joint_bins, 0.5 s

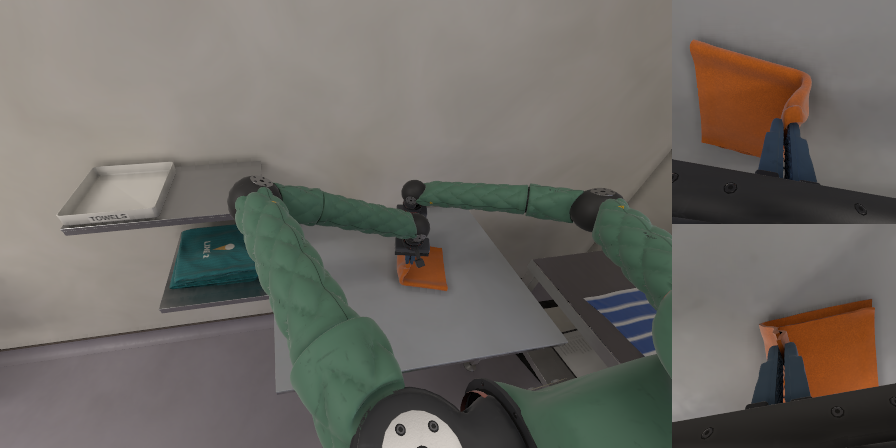R joints 79 24 -98 80 -110 78 74, 902 -66 120, 15 -13 -98, -24 -97 9, 4. L joints 90 26 -115 105 71 -56 73, 735 -20 122, 19 -14 -97, 24 97 -9, 4. Torso joints 831. Base. Camera 31 334 966, 73 -9 -67, -10 -99 2

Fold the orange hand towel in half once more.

129 142 132 142 129 124 127 3 132 118 131 128 130 116 135 0 128 128 128 128
